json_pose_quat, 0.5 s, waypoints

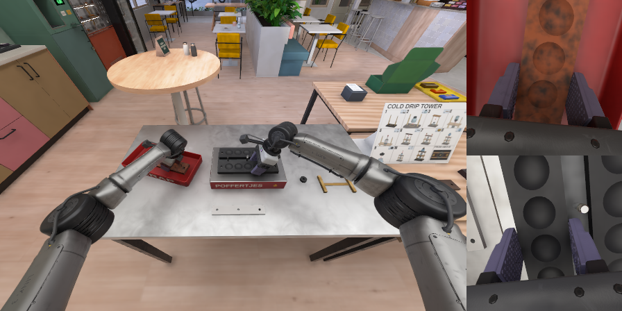R 613 -91 97, 0 40 -92, 100 1 0, 53. L 682 293 24, 13 41 -90, 95 -30 0, 53. Base. Head 0 49. Camera 238 0 585, 66 0 -75, 0 -100 0
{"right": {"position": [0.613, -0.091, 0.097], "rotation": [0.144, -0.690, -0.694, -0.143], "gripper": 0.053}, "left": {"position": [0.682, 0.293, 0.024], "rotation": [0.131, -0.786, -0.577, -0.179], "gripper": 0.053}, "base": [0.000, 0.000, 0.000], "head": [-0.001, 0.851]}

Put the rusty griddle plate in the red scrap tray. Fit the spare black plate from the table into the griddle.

{"right": {"position": [0.613, -0.090, 0.097], "rotation": [0.145, -0.690, -0.694, -0.144], "gripper": 0.064}, "left": {"position": [0.682, 0.294, 0.024], "gripper": 0.065}}
